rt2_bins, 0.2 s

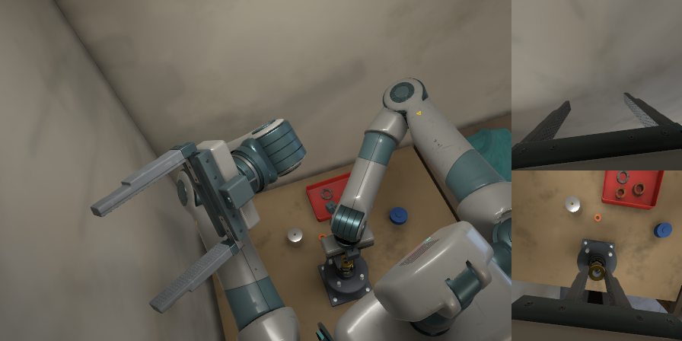R 327 -39 192, 0 0 -100, -21 -98 0, 38. L 238 323 946, -36 88 30, -60 3 -80, 128. Camera -9 212 1379, 53 -12 -84, -45 -88 -16

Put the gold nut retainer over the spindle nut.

0 128 128 119 128 128 128 255 128 128 128 128 128 128 0
